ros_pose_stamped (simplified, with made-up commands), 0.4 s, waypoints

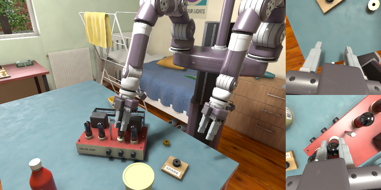R 542 -283 141, 37 -6 -93, -19 -98 -1, 24. L 387 33 108, 34 -15 -93, -75 -64 -17, 50. Base. Camera 1017 51 573, -80 -39 -45, -45 90 1
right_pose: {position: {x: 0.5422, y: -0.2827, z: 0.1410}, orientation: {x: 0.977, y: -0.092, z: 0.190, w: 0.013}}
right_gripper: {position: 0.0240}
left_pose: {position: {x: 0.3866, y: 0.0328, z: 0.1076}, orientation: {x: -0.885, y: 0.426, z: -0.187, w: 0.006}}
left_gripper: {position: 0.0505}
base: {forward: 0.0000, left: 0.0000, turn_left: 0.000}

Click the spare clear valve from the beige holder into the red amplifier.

right_pose: {position: {x: 0.5424, y: -0.2818, z: 0.1319}, orientation: {x: 0.977, y: -0.092, z: 0.190, w: 0.013}}
right_gripper: {position: 0.0125}
left_pose: {position: {x: 0.3863, y: 0.0333, z: 0.1077}, orientation: {x: -0.885, y: 0.426, z: -0.187, w: 0.006}}
base: {forward: -0.0001, left: 0.0000, turn_left: 0.000}
